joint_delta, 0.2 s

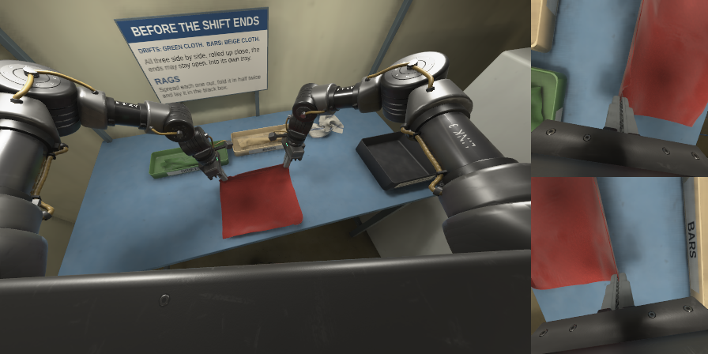R joints 91 12 -121 76 -53 17 56, 564 -112 70, -10 16 -98, 98 19 -7, 2. L joints 93 24 -124 98 -43 4 84, 512 144 67, -2 -25 -97, -98 -19 7, 2. Torso joints 835. Base. Head -3 57. Camera 120 -3 668, 54 -3 -84, -5 -100 0

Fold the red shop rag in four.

R482484492449515503475499 L484492495459510498472498 B500500500
